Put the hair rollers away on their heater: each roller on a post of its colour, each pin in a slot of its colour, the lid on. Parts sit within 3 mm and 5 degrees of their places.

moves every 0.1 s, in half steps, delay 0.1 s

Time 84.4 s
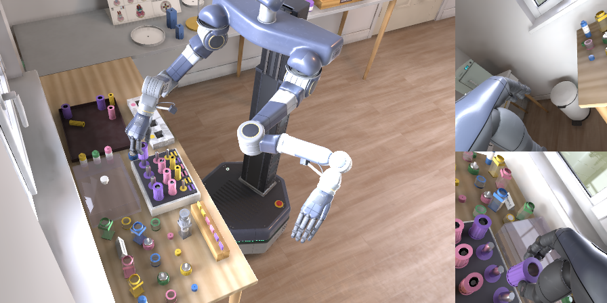C549 R438819523500600500454500411031t515524624i524569625m507570625r490542556l478542551e449812611 L578808438489598483554520582096t515512623i521394624m504394625r487393622l472396602e535773500

R507528495
hold
hold
hold
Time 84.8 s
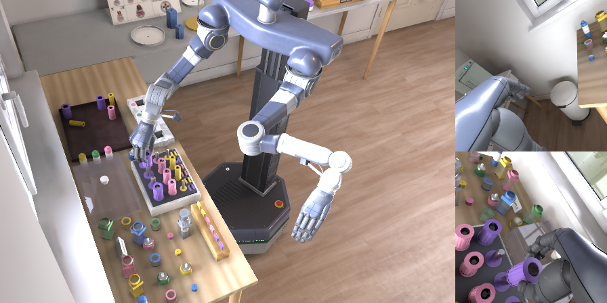C549 R441824519501600501455501411031t515524624i524569625m507570625r490542556l478542551e451813610 L578808438489598483554520582096t515512623i521394624m504394625r487393622l472396602e535773500

hold
hold
Rm499492498r500501500
R499498504
hold
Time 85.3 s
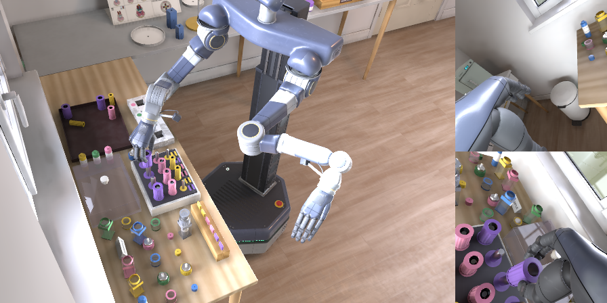C549 R441824519501600500455501411031t515524624i524569625m506570625r490542556l478542551e451813610 L578808438489598483554520582096t515512623i521394624m504394625r487393622l472396602e535773500

hold
hold
R500514502
R501528504
R501532504
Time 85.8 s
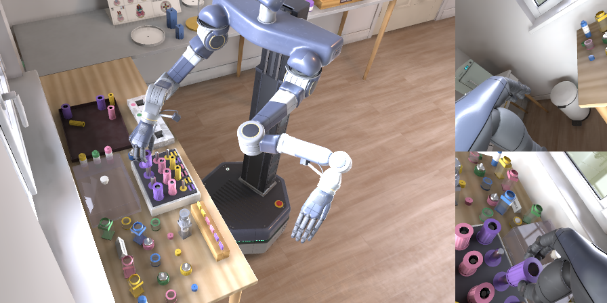C549 R440825520501600500455501411031t515524624i524569625m506570625r490543556l478542551e451814611 L578808438489598483554520582096t515512623i521394624m504394625r487393622l472396602e535773500

R500530502
R502540502
R500548502
R500544502
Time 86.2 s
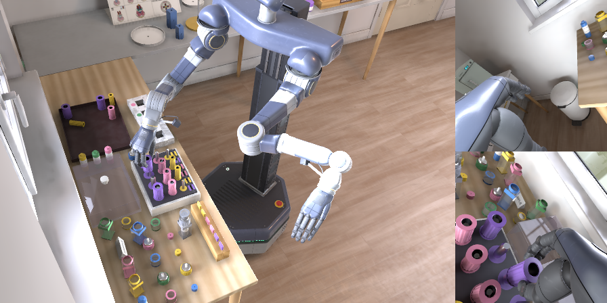C549 R441833520501600500455501411031t515524624i524569625m506570625r490543556l478542551e455817613 L578808438489598483554520582096t515512623i521394624m504394625r487393622l472396602e535773500

R500534502498500502500
R500520502
hold
hold
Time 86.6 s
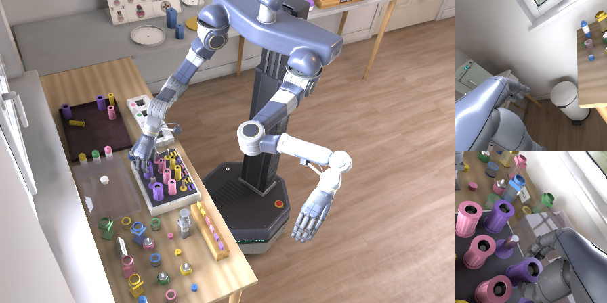C549 R441841520500600500455500411031t515524624i524569625m506570625r490543556l478542551e459820615 L578808438489598483554520582096t515512623i521394624m504394625r487393622l472396602e535773500

Rt502514496i499493498m500494498
Rt500505499i500498499m500498499
Rt500499500i500501500m500501500
Rt500498500i500502500m500502500
Rt500497500i500503500m500503500
Rt500497500i500504500m500504500
Rm500503500
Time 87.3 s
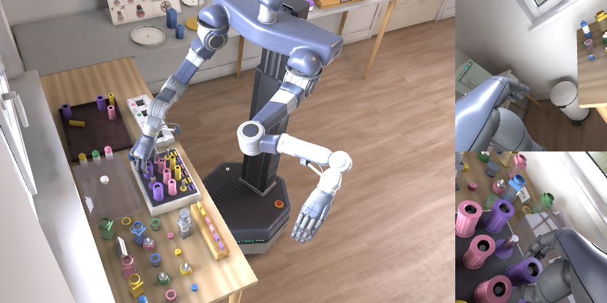C549 R441841520500600500455500411037t515521624i524572625m506573625r490543556l478542551e459820615 L578808438489598483554520582096t515512623i521394624m504394625r487393622l472396602e535773500

Rr500499502l500499501
R501494504t500499500i500501500r500500504l500498505
R499472504r500499504l500499504e481486493
R493446507500498502500t500503500i500497500m500496500r500498508l501499507
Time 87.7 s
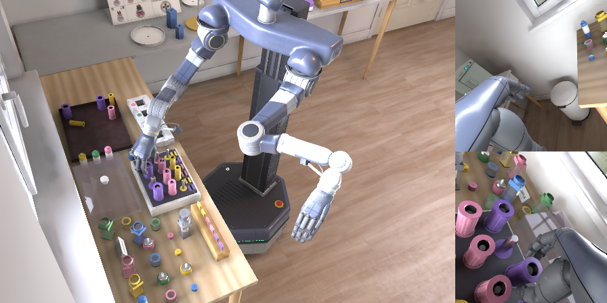C549 R441840520500600500455500411041t515519624i524574625m506575625r490542559l478540553e459820615 L578808438489598483554520582096t515512623i521394624m504394625r487393622l472396602e535773500

R474442527503496508500t500505500i499498500m500498500r500498506l501499505
R452454547505494515500t500503500i500498500m500498500r500499505
R436480562506494521500t500505500i500498500m500498500r500500501
R429504568506492523500t501511498i499494499m500494498r500500498l500501498
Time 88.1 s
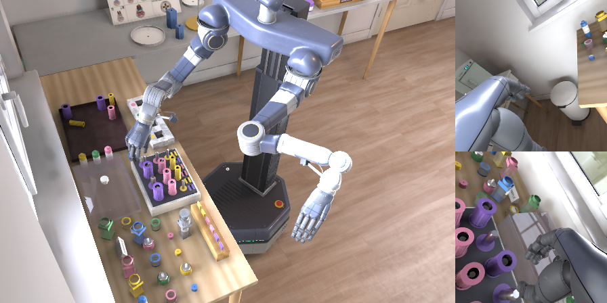C549 R433830527492600502458499409035t515523624i524572625m506572625r490540566l479539559e454817617 L578808438489598483554520582096t515512623i521394624m504394625r487393622l472396602e535773500

R427516570508492523500t500502500i500499500m500499500r499500500l500500501e510510555
R425516570509492525500t500496501r500500501l500500501e512508555
R427516570507490525500
R427516570506490523500
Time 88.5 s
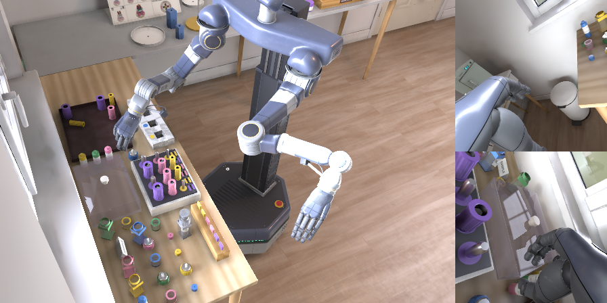C549 R416833542474596507464497407031t515525624i524570625m506571625r490540566l478539560e456819628 L578808438489598483554520582096t515512623i521394624m504394625r487393622l472396602e535773500

R427516570508492523500
R427518570509492525500
R427518570507492525500e523506538
R427516570507492525500e519502539
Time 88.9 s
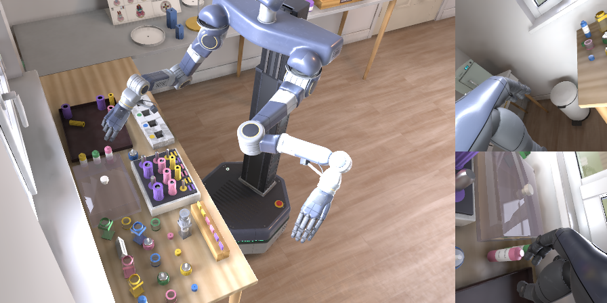C549 R399836557456589509471496404033t515523625i524571625m506571625r490540566l478539560e462821637 L578808438489598483554520582096t515512623i521394624m504394625r487393622l472396602e535773500

R427516570507492525500
R427518570507492525500
R428518572509492525500
R427518570508490523500
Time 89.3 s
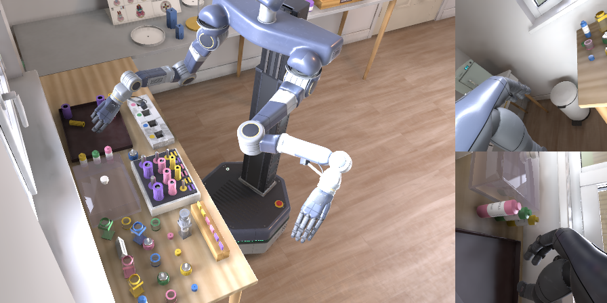C549 R382840573440579511478496403033t515523625i524571625m506571625r490540566l478539560e467822645 L578808438489598483554520582096t515512623i521394624m504394625r487393622l472396602e535773500

R425518570506490523500
R425518570507492525500e491480538
R427518570507492525500
R433520567506492523500
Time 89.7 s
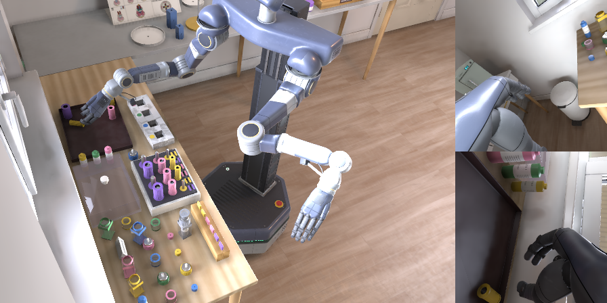C549 R365844588426566510485498401033t515523625i524571625m506571625r490540566l478539560e467819652 L578808438489598483554520582096t515512623i521394624m504394625r487393622l472396602e535773500

R454530547505494517500
R476538525504496509500
R492526510
R498506502500500502500
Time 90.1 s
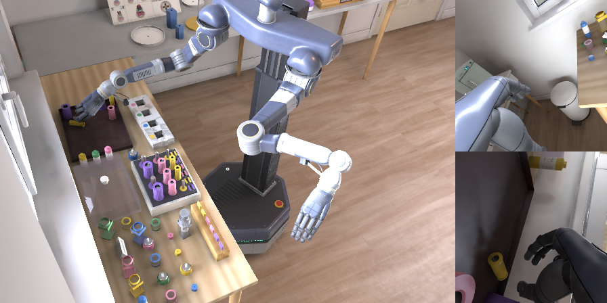C549 R355851597419558509489500401033t515523625i524571625m506571625r490540566l478539560e464815658 L577808438489598483554520582096t515512623i521394624m504394625r487393622l472396602e535773500

hold
hold
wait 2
R504498499
hold
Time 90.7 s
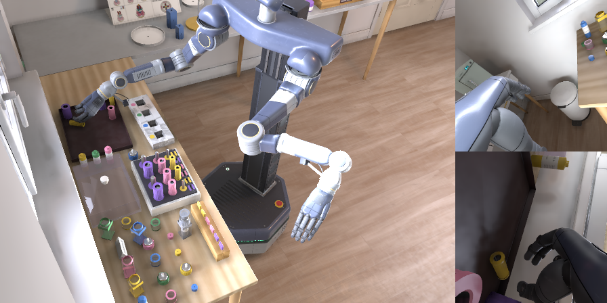C549 R355851597419557509489500401033t515523625i524571625m506571625r490540566l479539560e464815658 L578808438489598483554520582096t515512623i521394624m504394625r487393622l472396602e535773500

R504498501
hold
hold
hold
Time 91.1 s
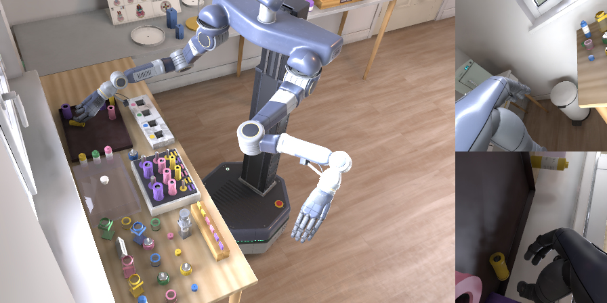C549 R355851596419558509489500401033t515523625i524571625m506571625r490540566l479539560e464815658 L578808438489598483554520582096t515512623i521394624m504394625r487393622l472396602e535773500

R500524500
R500548500
R502556500
R502548502
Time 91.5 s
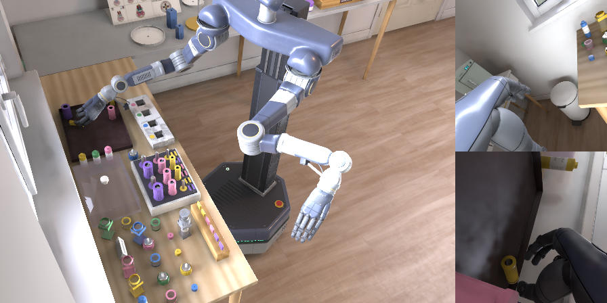C549 R355857596419558509489500401033t515523625i524571625m506571625r490540566l479539560e464815657 L578808438489598483554520582096t515512623i521394624m504394625r487393622l472396602e535773500

R502528502
hold
hold
Rt500506499i500497500m500496500
Rt500512499i500489500m500489500
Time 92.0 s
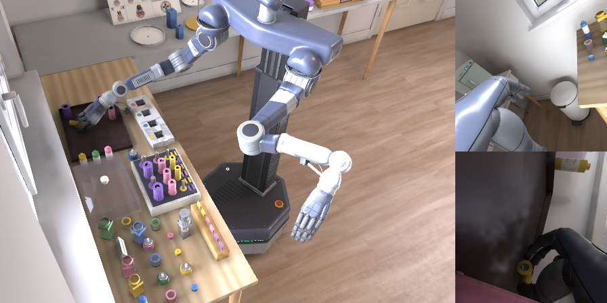C549 R355863596419557509489500401033t515523625i524571625m506571625r490540566l479539560e463815657 L578808438489598483554520582096t515512623i521394624m504394625r487393622l472396602e535773500

Rt500511500m500489500
Rt500502500i499500500m500499500
Rt501508497i499498498m500500498r500500498l500500498
Rt502516494i498494497m500497497r500500497l501500497
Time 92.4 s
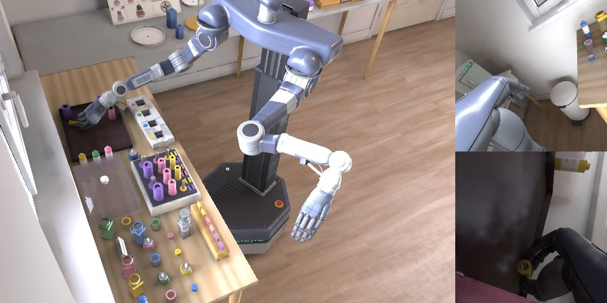C549 R355863596419558509489500401019t515530625i524564626m506562625r490540566l479539560e463815657 L578808438489598483554520582096t515512623i521394624m504394625r487393622l472396602e535773500

R502494502t502518494i499491497m500494497
R504470499t502513496i499491498r500500497l501501497
R509444496499500496500t502512497r500500497
R534434484498502486500i499490498l500500498
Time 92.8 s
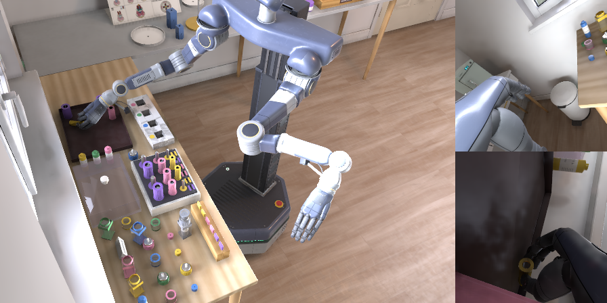C549 R356860596419558509489500401016t514534623i524566625m506563624r490540563l479539557e464815657 L577808438489598483554520582096t515512623i521394624m504394625r487393622l472396602e535773500

R557436469496502476500r500500497l500500498
R574448462497502470500t503513496l500500498
R584460458496504468500t503515495i498490497m500494498r500501497l500501498
R588466456496504466500l500501498
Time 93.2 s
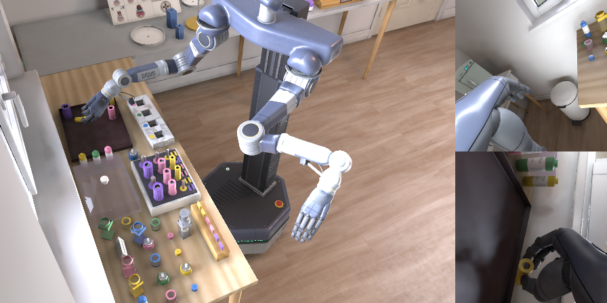C549 R367848590429570509488500401016t514533624i524565625m506562624r490540559l479540554e467818656 L578808438489598483554520582096t515512623i521394624m504394625r487393622l472396602e535773500

R587468454496502464500t503517494i498488496m500493498r500501498e489498494
R587470454493502463500l500501498e481492495
R589470451493502463500
R587468454494502465500r499501499
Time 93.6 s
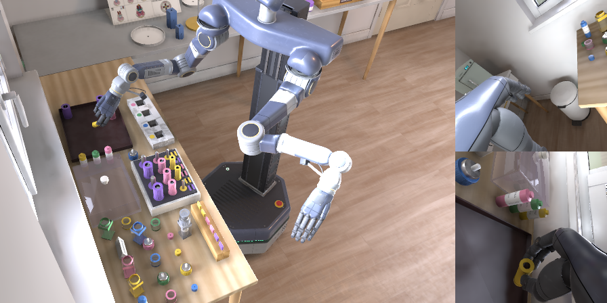C549 R386841580449586507485500401015t514533624i525565625m507561624r491541557l478541552e467818654 L578808438489598483554520582096t515512623i521394624m504394625r487393622l472396602e535773500

R587470454494500465500t503514496i498490497m499495498 L502500502
R587470454496500464500t504516495i498489497m499494498r499501499
R587470454496502464500t504517494i497488496m499493497r500501499e470490481
R585470454494502465500m500495498e472492481
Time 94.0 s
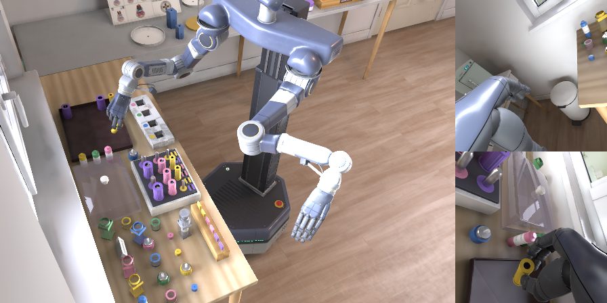C549 R404836571471596504484499401015t514533624i525565625m506561624r490542556l478542551e462818650 L578808438489598483554520582096t515512623i521394624m504394625r487393622l472396602e535773500

R586470456494502465500e477496476
R586472456494502465500e481498471
R585472454494502465500e484498470
R585472454494502465500e486500470
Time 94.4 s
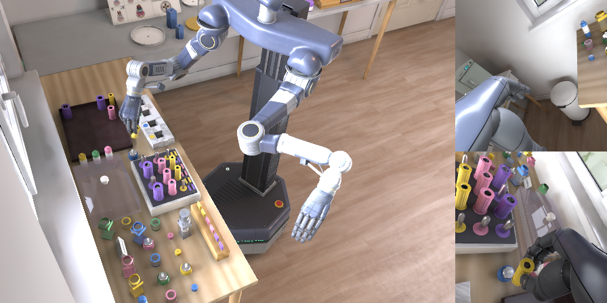C549 R426829559500600500482500402014t515534624i524566625m506560624r490543556l478542550e458817645 L578808438489598483554520582096t515512623i521394624m504394625r487393622l472396602e535773500

R586472456494502465500e490502469
R584474458494502467500e494504469
R578478459494502469500
R559496469495502474500
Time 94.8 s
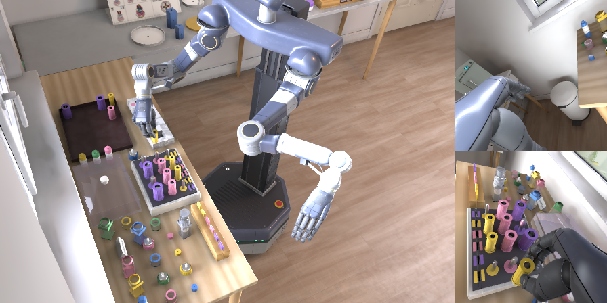C549 R443824550523597496481500402014t515534623i524566625m506560624r490543556l478542550e456817638 L578808438489598483554520582096t515512623i521394624m504394625r487393622l472396602e535773500

R539512481495502485500
R519512493497500492500
hold
R500500502500500500500
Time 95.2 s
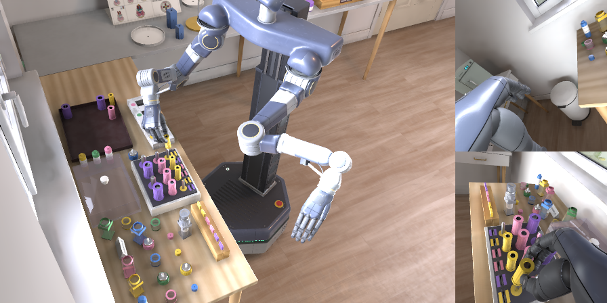C549 R455824544539592492480500402014t515534623i524566625m506560624r490543556l478542550e459820635 L578808438489598483554520582096t515512623i521394624m504394625r487393622l472396602e535773500

hold
R500500502
R501500506495500507500
R503502508492500514500
R505504507491500516500
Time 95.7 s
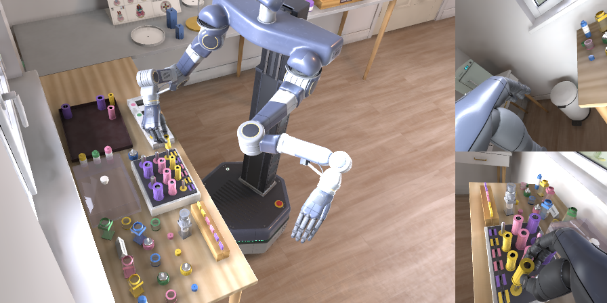C549 R455824544537593491480499402014t515534623i524566625m506560624r490543556l478542550e460821636 L578808438489598483554520582096t515512623i521394624m504394625r487393622l472396602e535773500

R503506506492500512500t502516495i498486496m500496499
R503514504495500507500
R500524502
R500528502
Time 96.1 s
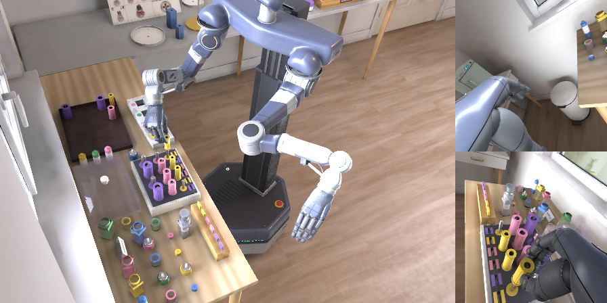C549 R455826545529595486480492402014t515533624i524565625m506560624r490543556l478542550e467824637 L578808438489598483554520582096t515512623i521394624m504394625r487393622l472396602e535773500

R500530502
R502538502e529510503
R502546502e535512504
R500542502
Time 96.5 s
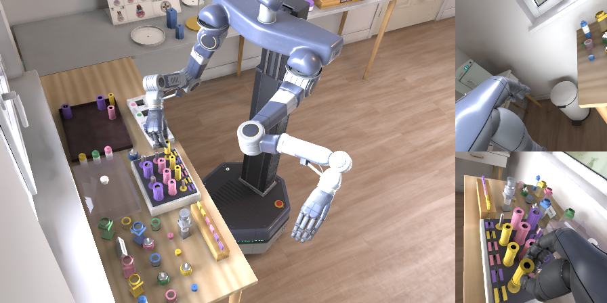C549 R455833545528595486480492402014t515533624i524565626m506559624r490543556l478542550e473826638 L578808438489598483554520582096t515512623i521394624m504394625r487393622l472396602e535773500

R500532502
R502518502
hold
R500500502
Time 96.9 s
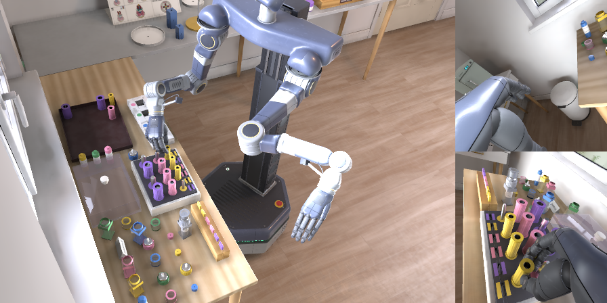C549 R455841545528595486480491402014t515533624i524565626m506559624r490543556l478542550e480828637 L578808438489598483554520582096t515512623i521394624m504394625r487393622l472396602e535773500

hold
Rt502513496i499490497m500498499
Rt501504499i500497499m500499500
Rt500499500i500501500m500501500
Rt500498500i499502500m500502500
Rt500497500i499503500m500504500
Rt500496500i500504500m500505500
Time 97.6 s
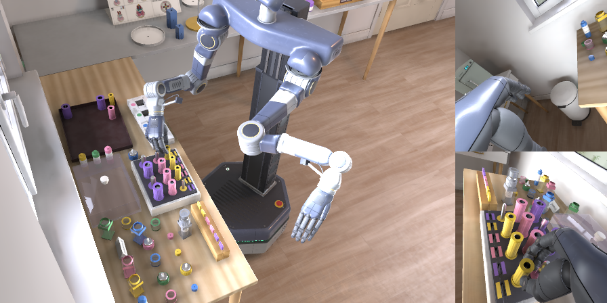C549 R455841545528595486480492402018t514531624i524567626m506561624r490543556l478542550e479828637 L578808438489598483554520582096t515512623i521394624m504394625r487393622l472396602e535773500

Ri500503500
Rt500497500i500499500m500504500r500499504l500499503
R501494504t500498500i500498500m500503501
R499472504r500498507l501498506
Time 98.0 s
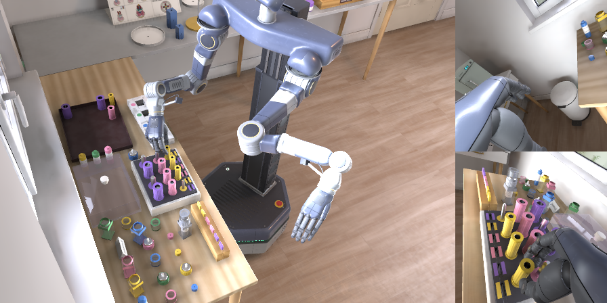C549 R455841545528595486480492402026t514527624i524569626m506566624r490542558l478541552e480828637 L578808438489598483554520582096t515512623i521394624m504394625r487393622l472396602e535773500

R490452510500502502500t501495501i500503500m501505501l500499503
R462462527503506504500t501492500i500506499m501507500r500500503
R431484547503508506500i500506500r500500502l500500502
R419502559505510507500t500496500m500504500r500500502e484488525
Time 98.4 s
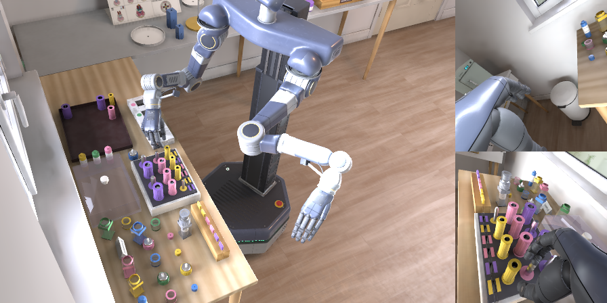C549 R449833549526596487478492403036t515522624i524572625m507572625r490541563l478540556e474826639 L578808438489598483554520582096t515512623i521394624m504394625r487393622l472396602e535773500

R418510564506512509500e489490526
R420512565506512509500r500500502l501500502e492490524
R423510567505510507500
R425512568505510507500
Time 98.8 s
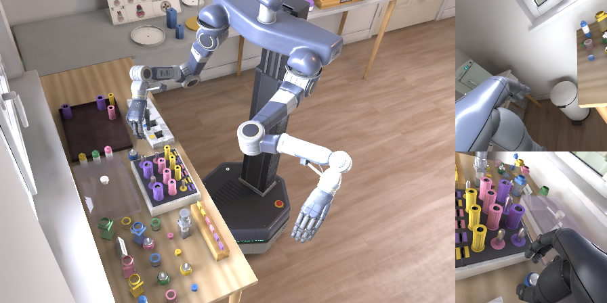C549 R431836562519597488470495405041t515519624i524575626m506575625r490541566l479539559e472824644 L578808438489598483554520582096t515512623i521394624m504394625r487393622l472396602e535773500

R425512570506512509500
R428512572508512509500
R430512574508510509500e489486526
R430512576506510509500e489484526
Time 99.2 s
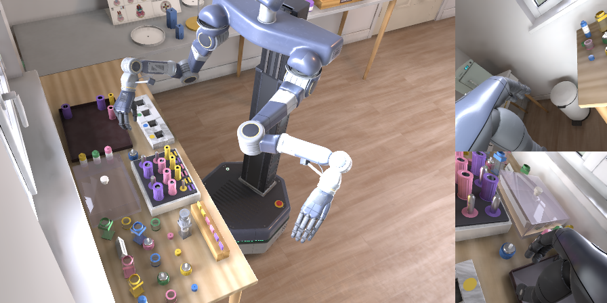C549 R414838578513599492462497407041t515519624i524575626m506575625r490541566l479539559e471822648 L578808438489598483554520582096t515512623i521394624m504394625r487393622l472396602e535773500

R433512577506510509500e490486524
R435510579508512509500
R439510580507512507500
R443510579505510507500
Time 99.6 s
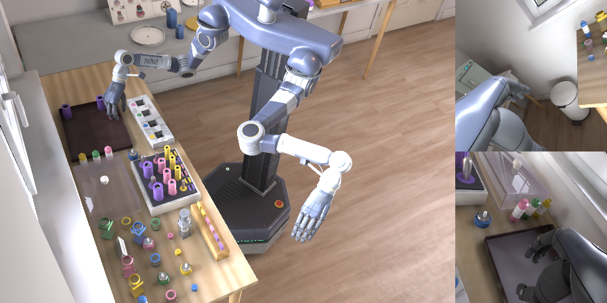C549 R399841595506600496455499411041t515519624i524575626m506575625r490541566l479539559e469819654 L578808438489598483554520582096t515512623i521394624m504394625r487393622l472396602e535773500

R446510575505510507500
R455508565505508507500
R467506551505506505500e493486516
R483502528e494490513
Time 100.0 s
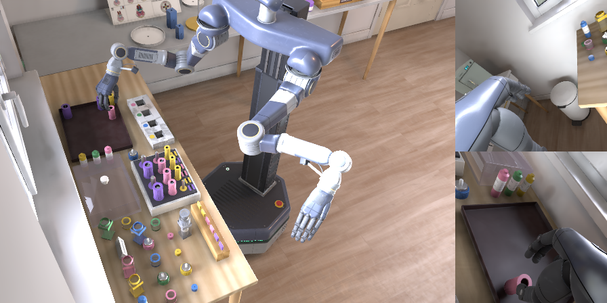C549 R388843610501600499449500414041t515519624i524575626m506575625r490541566l479539559e467817657 L578808438489598483554520582096t515512623i521394624m504394625r487393622l472396602e535773500

R496500509
hold
hold
R504520499
R502542502
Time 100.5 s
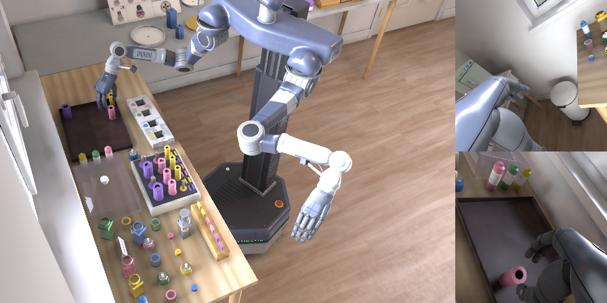C549 R386844613501600500448500414041t515519624i524575626m506575625r490541566l479539559e466816659 L578808438489598483554520582096t515512623i521394624m504394625r487393622l472396602e535773500

R502548502
R502542500
R502524500
hold
